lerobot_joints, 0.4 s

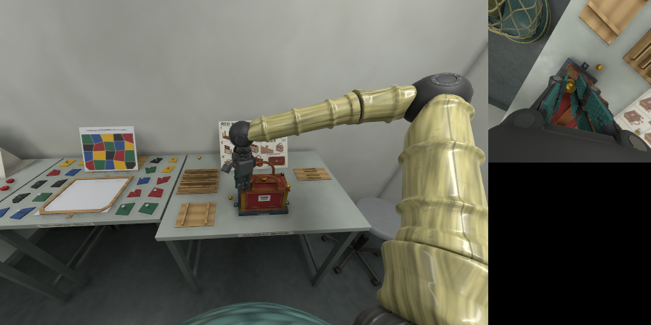R joints 124 45 60 123 -73 -73 -28, 598 -141 178, 0 0 -100, 99 14 0, 17. Torso joints 605. Base. Camera 134 -24 649, 78 -21 -59, -26 -97 0
{"j1.pos": 123.9, "j2.pos": 44.6, "j3.pos": 59.6, "j4.pos": 123.5, "j5.pos": -72.7, "j6.pos": -73.2, "j7.pos": -27.8, "grip.pos": 15, "t1.pos": 605.4, "forward.pos": 0.0, "left.pos": 0.0, "turn_left.pos": 0.0}

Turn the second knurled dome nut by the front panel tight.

{"j1.pos": 128.0, "j2.pos": 42.6, "j3.pos": 54.8, "j4.pos": 123.6, "j5.pos": -70.6, "j6.pos": -69.8, "j7.pos": 19.3, "grip.pos": 0, "t1.pos": 605.1, "forward.pos": 0.1, "left.pos": 0.1, "turn_left.pos": 0.0}
